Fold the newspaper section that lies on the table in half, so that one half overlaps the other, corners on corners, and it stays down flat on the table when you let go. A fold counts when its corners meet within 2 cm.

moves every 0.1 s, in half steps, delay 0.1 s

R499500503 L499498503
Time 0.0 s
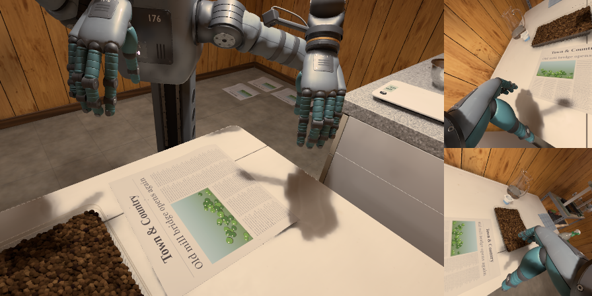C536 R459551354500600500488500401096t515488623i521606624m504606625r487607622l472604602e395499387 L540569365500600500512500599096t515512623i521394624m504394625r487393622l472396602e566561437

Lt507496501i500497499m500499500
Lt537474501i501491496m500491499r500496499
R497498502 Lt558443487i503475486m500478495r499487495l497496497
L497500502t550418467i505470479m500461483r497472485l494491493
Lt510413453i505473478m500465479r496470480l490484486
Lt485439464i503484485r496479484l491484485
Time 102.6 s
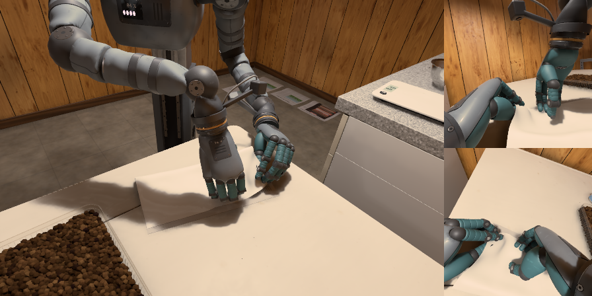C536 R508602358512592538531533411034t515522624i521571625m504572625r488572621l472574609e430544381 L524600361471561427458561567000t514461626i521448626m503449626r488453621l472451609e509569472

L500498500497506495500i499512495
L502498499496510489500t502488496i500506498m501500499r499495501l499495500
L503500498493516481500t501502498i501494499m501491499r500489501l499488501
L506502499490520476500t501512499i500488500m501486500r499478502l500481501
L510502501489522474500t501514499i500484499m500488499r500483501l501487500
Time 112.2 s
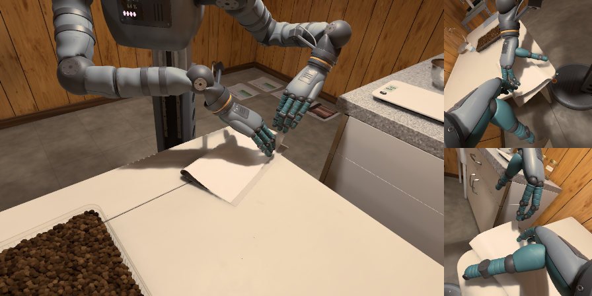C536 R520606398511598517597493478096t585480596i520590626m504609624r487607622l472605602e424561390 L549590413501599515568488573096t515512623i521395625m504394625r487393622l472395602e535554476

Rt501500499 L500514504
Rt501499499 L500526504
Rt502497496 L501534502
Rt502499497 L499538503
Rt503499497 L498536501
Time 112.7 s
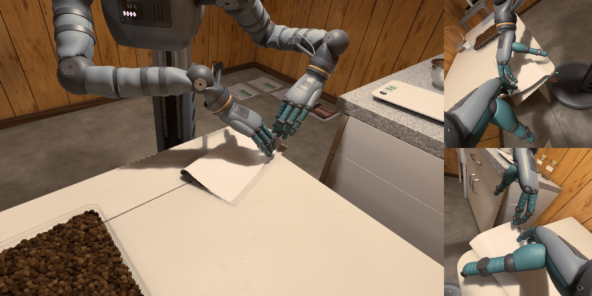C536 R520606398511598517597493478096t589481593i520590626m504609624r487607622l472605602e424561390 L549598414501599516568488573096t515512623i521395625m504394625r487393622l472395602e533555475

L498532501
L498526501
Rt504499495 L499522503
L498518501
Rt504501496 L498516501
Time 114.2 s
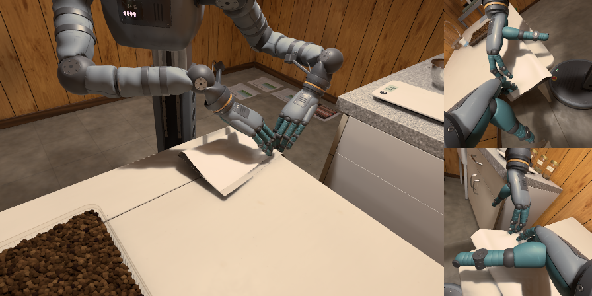C536 R520606399511598518597493478096t602486580i521592627m504609625r487607622l472605602e425561390 L549607414500599515568489573096t515512623i521395624m504394625r487393622l472395602e531558475

Li501497499
Ri500502500 L497498499
Rt503499494 L497492499m500499500
L497484499
Ri500502500 L496476500
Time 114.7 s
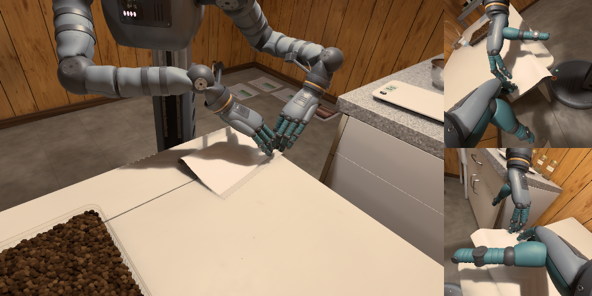C536 R520606399511598517597493478096t606489575i521594627m505608625r488607622l472605602e424561390 L549606414501599515568488573096t515512623i521394624m504395626r487393622l472395602e531558475

Rt501501498 L498468501i500499500
Rt501501498i500502500 L498464501i500502500m500498499
Ri500503500 L498464501i500502501
Rt501501499 L498466501m500501500
Rt501501499i500505499 L498472501
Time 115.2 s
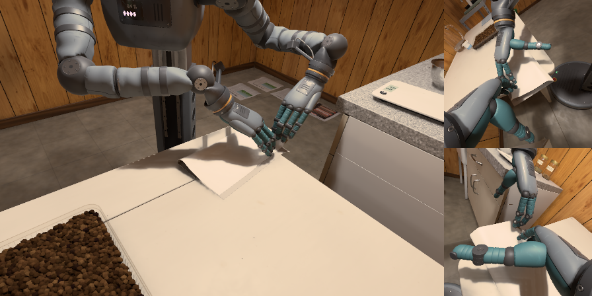C536 R520606398511598517597493478096t608490571i521598627m505609625r488607622l472605602e424561390 L549596414501599515568488573096t515512623i521393624m504393625r487393622l472395602e534555476

Rt501501499i500507498 L498484501
Rt501501499
Rt501501499i500505499
Rt501501499
Rt502501498
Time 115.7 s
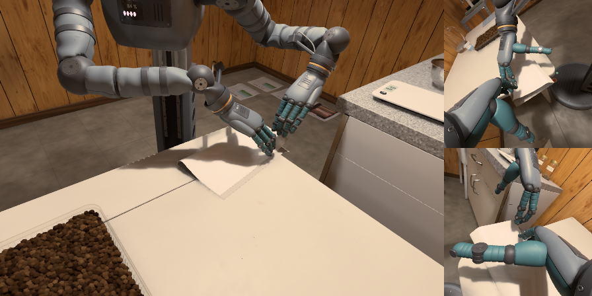C536 R520606398511598517597493478096t610492570i521605625m505608625r488607622l472605602e425561390 L549594414501599515568488573096t515512623i521394624m504394625r487393622l472395602e534554476

Rt502502498
Rt503501495
Rt503499492
Rt503500492
Rt503499492
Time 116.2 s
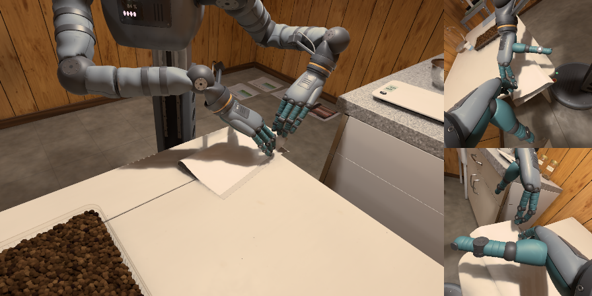C536 R520606398511598517597493478095t614496564i521605625m505608625r488607622l471604602e425561390 L549594414501599515568488573096t515512623i521394624m504394625r487393622l472395602e534554476

Rt502502495l501500500
Lt500494501i500502500m500502500r500502500l500501501
R496500500t501500496 Lt500488501i500507501m500507500r500507500l500505503
R496494500t501500499 Lt500484501i500512501m500512500r500512500l500509505
R497486502t501501499 Lt500487500i500514500m500512500r500511499l500508504
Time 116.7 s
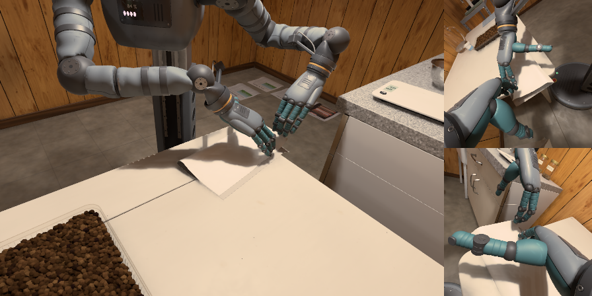C536 R520605398510598517597494478093t617498557i521605625m504608625r488607622l471604602e425560389 L549594413501599515568488573084t515501624i521402625m504401625r488400622l472400605e534554476

R496476500t501500498 Lt500487500i500513500m500512500r500510500l501510504
R485462479504510500500t502499493 L499496503t500487500i500512500m500512500r500511500l501510503
R472450449511524498500t502500492 L498492501t500493500i500512500m500512500r500512500l500509502
R463448433512530497500t502500492e460472472 L488490491502506499500t500495500i500506500m500510500r500511500l500507501
R461452430512530497500t501500494e459458466 L475492477503514498500i500504500m500505500r500505500l500505500
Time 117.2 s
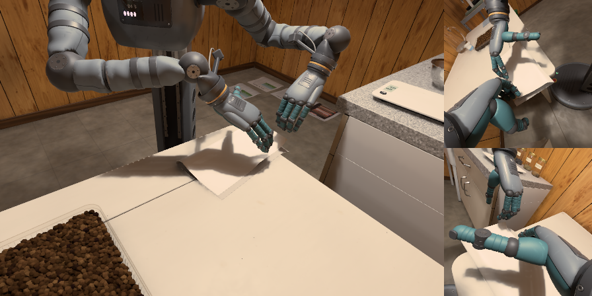C536 R516596391512597521594495466089t619501551i521605625m504607625r488607622l471604602e421558386 L549593413501599516568488572051t515486624i521420625m504418625r488417622l473414609e534554476

R464458431514530496500e460454468 L462494460503522498500t500499500i500501500m500499500r500504500l500505500
R465466432514530496500t501501498e462460476 L454492446503528498500t500494500i500504500m500500499r500502500
R462472432515530498500e464462479 L448492440504532495500t500501500i500500501m500501500
R462474432515530498500t501500498e469470486 L447492441504532495500t500496500i500502500m500503500
R462476432512530497500t501500494 L445492442503532498500t500502500i500499500
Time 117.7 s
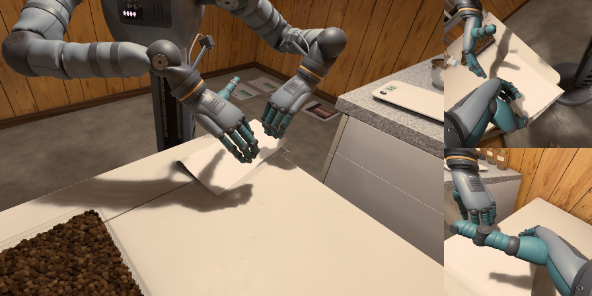C536 R505585370523593530579500438086t621505547i521605625m504607625r488607622l471604602e408545378 L536591398509598519584482550045t515483624i521423626m504422625r488422622l472420609e549554461

R463478433512530497500t501500493 L446496444503532498500t500501500m500501500
R463480433514530496500t501500492l501500500 L456512454503526498500
R463482433514528496500 L468530465502518499500
R463484433513528499500 L482542481500510500500
R463486433513530499500t500501498l501500500 L492548495
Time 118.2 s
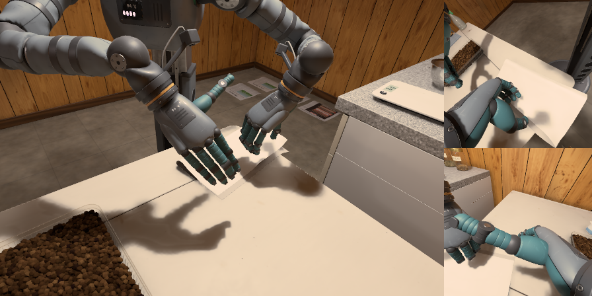C536 R496580351535588534559508419085t622506539i521605625m504607625r488607622l471604602e401542377 L527596387515597520593479531046t515484624i521423625m504423625r488422622l472420609e558552444

R463488433512530497500 L497540502
R462492436512530497500t501501499 L498528504
R468494445511526498500t501501499 L498518501
R476498459508520498500t500500498 L500510500
R486500476504512500500 L499506498499494498500
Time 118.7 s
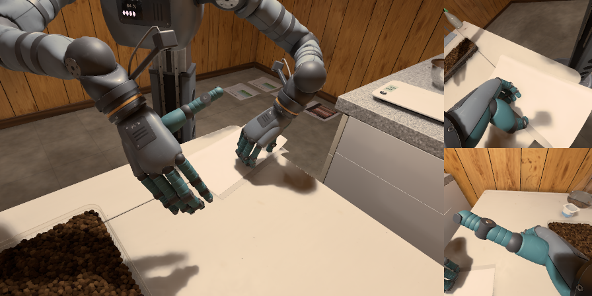C536 R488578335545583533537516409080t623510538i521605625m504607625r488607622l471604602e400540377 L526603386515597519593480530045t515484624i521423625m504424624r488423621l472420609e557554445

Rt500497497 L493506492499486498500m500498501
R500498500500500500500t500500498 L489504486502478499500m499497502r499498500
L486504480502472499500m499496502r499497500
Rt500499500 L483504480502468499500i500498500m499495502r499496501
Rt500501499 L482504481500466500500m500494502
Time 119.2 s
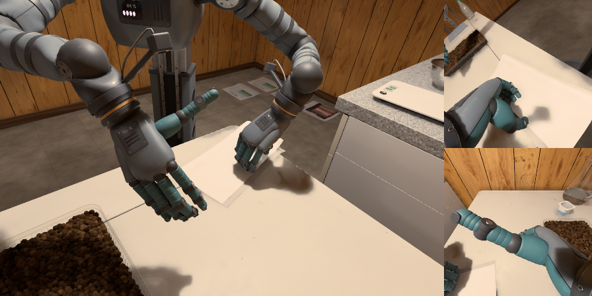C536 R487578333546583533535517408082t623508535i521605625m504607625r488607622l471604602e400540377 L523603382511597522585480549044t515484624i521424625m504426624r487424621l472420609e555557444

Rt500500499 L481504479500466500500m500493503r500496501
Rt500499500 L482504478502468499500i500498500m500493503
Rt500500499 L483504480502468499500m500492503r500496501
R499500503t500499500 L482506481502466499500
Rt500500501 L482506481502466499500m499491502r499496500
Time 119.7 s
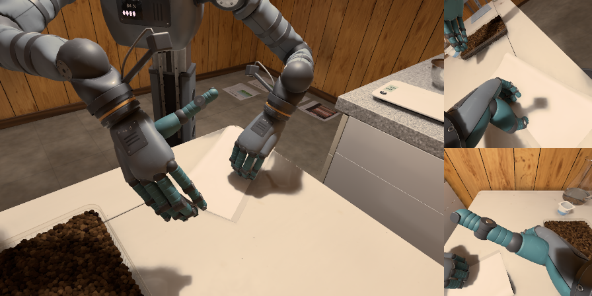C536 R487578333546583533535517408083t623508534i521605625m504607625r488607622l471604602e400540377 L519603376504597523568480570045t515484624i521422625m504426625r488422622l472420609e553560443

L482506481502468499500m499490502
L482506481503468501500r499497500
L482506481503468501500i499500500m500490502
L482506481503468501500r499499501
L482506481502466499500m500490502
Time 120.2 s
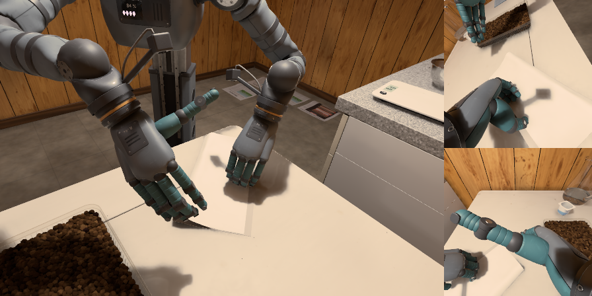C536 R487578333546583533535517408083t623508535i521605625m504607625r488607622l471604602e400540377 L513603370496597524542480588046t515484624i520422625m504424625r487421621l472420609e548566439

L482506481502466499500i500501500m500489502r500500501
L483506482503468501500e470528485
L483506482503468501500
L482506481503468501500i501501500m500490503r500499500
L482506481503468501500
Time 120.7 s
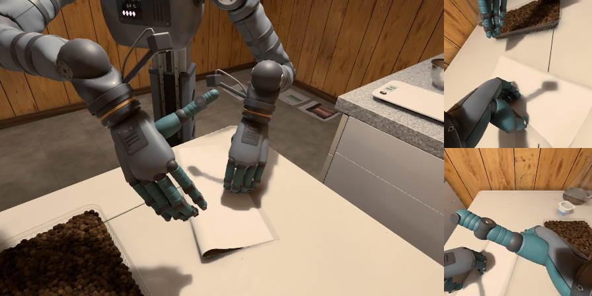C536 R487578333546583533535517408083t623508535i521605625m504607625r488607622l471604602e400540377 L508603363490597521514480597046t515484624i521422625m504422625r487422622l472420609e541572435

L480506482503468501500m499491503
L480506482503466501500
L481506483501468502500r500501500
Rl501500501 L485508486501472502500
L487506489503478501500
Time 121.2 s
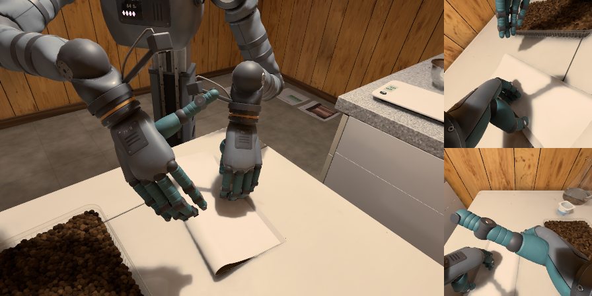C536 R487578333546583533535517408083t623508535i521605625m504607625r488607622l471604602e400540377 L504603358484597517488481597046t515484624i521423625m504422626r487421622l472420609e535577431

Rl501500500 L491502496503488501500
L496498500m500491502
L498488504
L498478504m501494500
L499466503m501501499
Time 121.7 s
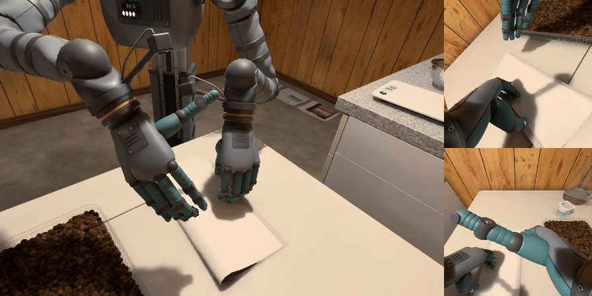C536 R488578333546583533535517408083t623508535i521605625m504607625r488607622l471604602e400540377 L503600357483597516480480596050t515484624i521423625m504414628r487422622l472420609e531578427

L499458503m500507498
L499468503m500508498
L499486503
hold
Lm500501500
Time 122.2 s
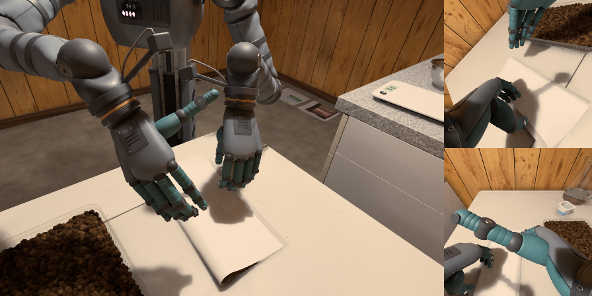C536 R488578333546583533535517408083t623508535i521605625m504607625r488607622l471604602e400540377 L503594357482597517480480596046t515484624i521423625m504422625r487422622l472420609e532578423

Rt498496510i500498501m500498500r500498500l501499501 Lt500499500i500501500m500501500r500502500
Rt484485541i500492501m500492500r500493500l501495503 L499496505497504502500t500493500i500507500m500507500r500506500l500506500
Rt460482565i500488501m500488500r500488500l501492504 L500490512491510505500t500496500i500504500m500504500
Rt432489569i500489500m500488500r500489500 L501486521483518507500t500495500m500501500r500506499l500506500
Rt411505549i500491499m500488500r500488500l501494503 L503484524480522509500t500498500i500502500m500502500l500501500
Rt430511523i500490499m500488500r500488500l501494503 L502484527478524510500t500496500i500505500m500504500r500504500l500504500
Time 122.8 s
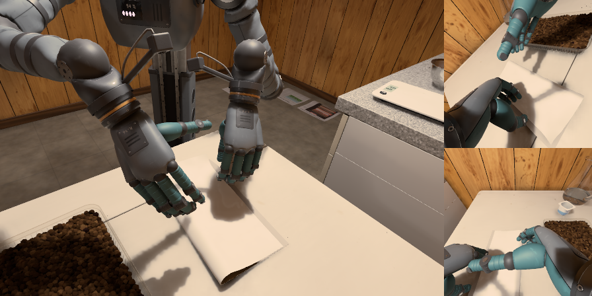C536 R488578333546583533536517408086t554490618i521590626m504592625r488592622l471596607e400540377 L503592360479597509493490599036t515478624i521428625m504426625r487429621l472426609e535576433

Rt461510506i500489500m500488500r500488500l501493503 L501486525477526509500t500496500
Rt487510500i500487500m500488500r500488500l501491502 L501488525476526510500t500499500i500501500m500501500r500502500
Rt497512500i500490500m500489500r500489500l501489501 L503490524477524511500t500495499i500502500m500501500
Rt499513500i500495500m500495500r500495500l500490500 L503494524478524510500t500499500i500501500
Rt500512500i500497500m500496500r500496500l500491499 L503496524478526510500t500498500
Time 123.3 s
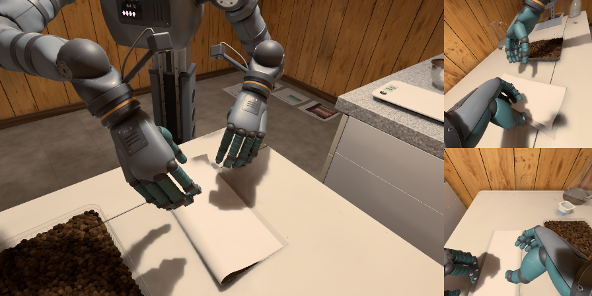C536 R487578333546583533536517408052t515507624i521574625m504575625r488575622l473582610e400540377 L504589365471596495515510598027t515474624i521432625m504430625r487432621l472430609e536572449

R505502504t500512500l500497499 L503500524478526510500t500493499i500504499m500502500
R512506509t501502500i500497500m500498500l500498500 L503502524476524510500t500501500i499500500m500499500
R522512513t501500500i501500500l500499500 L503502524476524510500t500502500i500499500m500501500
R530514515t500503500i500501500 L503504524478526510500
R532514516t500506500i500498500m500499500 L502504522478526510500
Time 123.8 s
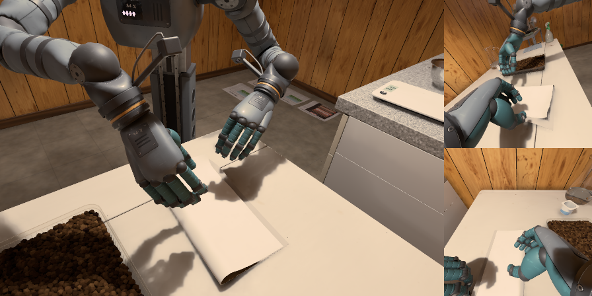C536 R491580335545583533536517408040t515517624i521572625m504572625r488573622l472575609e402540377 L504589371459590483535532588026t515473624i521433625m504431625r487432621l472430609e536565463

R532516516t500501500i500501500m500500501 L502504522476526510500
R531516517t500501500m500501500 L500506523476526510500
R531516517i500501500 L498506520477526509500
R532516516e527496498 L497506518477526509500
R532516516e525486495 L498508517477526511500
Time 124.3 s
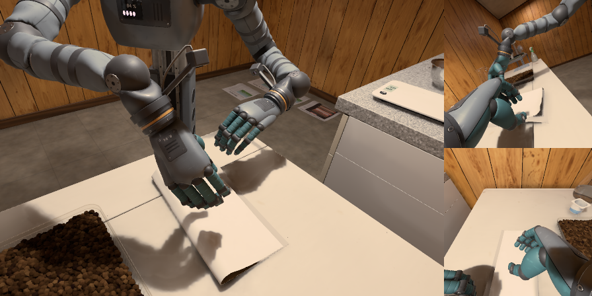C536 R502585339545583533536517408037t515521624i521572625m504573625r488573622l472575609e410542377 L504590376445580476551555566026t515474624i521433625m504432625r487432621l472430609e533565465

R532514516m500499500e526486496 L497512515477526511500
R531514517e528494500 L496516516477526509500
R531514517 L493518516477526509500
R531516517 L492520514477526509500
R532516516 L491522512477524509500
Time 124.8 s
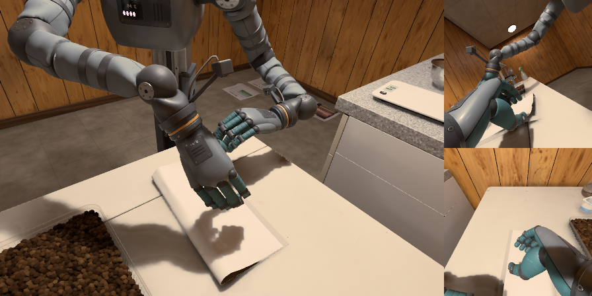C536 R510589343545583533535517408036t515521624i521572625m504572625r488573622l472575609e416540377 L503594380432569475557571541026t515474624i521433625m504432625r487432621l472430609e532569461

R532514516 L489524513478524510500
R527512514 L490522511482522508500
R519510512 L492518507485518506500
R510504508 L496510505490510503500
L498502504
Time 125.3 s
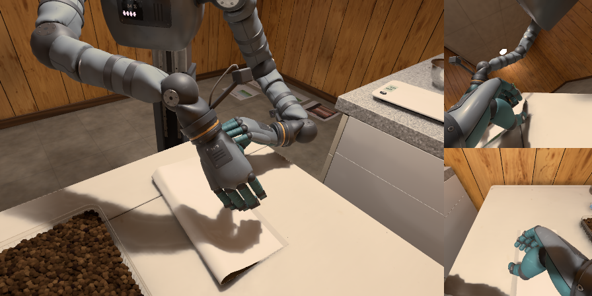C536 R518593346545583533535517408036t515521624i521572625m504572625r488573622l472575609e424542379 L501599382422558477556581516026t515474624i521433625m504432625r487432621l472430609e532574451

hold
hold
R499516503
R499530503 L498500501
R499534503 L493502500
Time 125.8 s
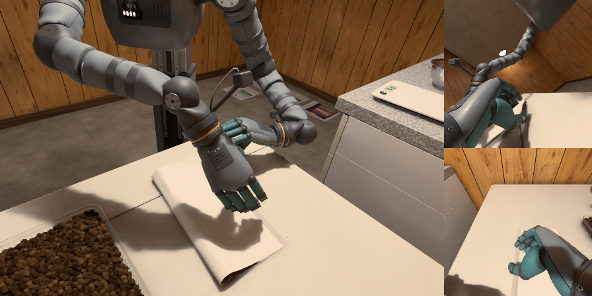C536 R518596346545583533535517408036t515521624i521572625m504572625r488573622l472575609e425544379 L501599382422558477556581516026t515474624i521433625m504432625r487432621l472430609e531574451

R498528501 L486504496
R497522502 L480504493
R497516502 L478502490
L473502486
R498506504 L472502484
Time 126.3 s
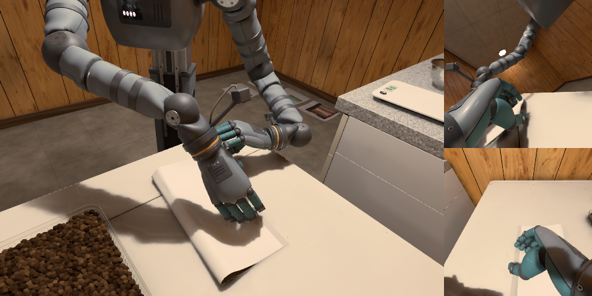C536 R518601346546583533536517408036t515521624i521572625m504572625r488572621l472575609e426546381 L496600380422559477556581516026t515474624i521433625m504432625r487432621l472430609e530575450

Rr499501500 L474500483
L478498483
Rr499502501 L485498486
L490498492
Rr499503501
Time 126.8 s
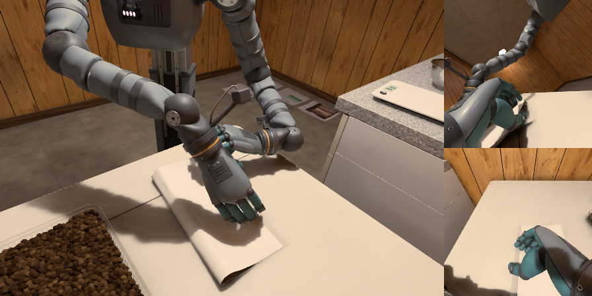C536 R518601346546583533536517408036t515521624i521572625m504572625r488571621l472575609e427546381 L491600375422559477556581516026t515474624i521433625m504432625r487432621l472430609e528577447

hold
L498498501
Rr499503501
Rr499504501
hold
Rr499504502
Lr500501500l500501500
Rr498504502 L501500502502498499500t500496500i500504500m500504500r500505500l500505500
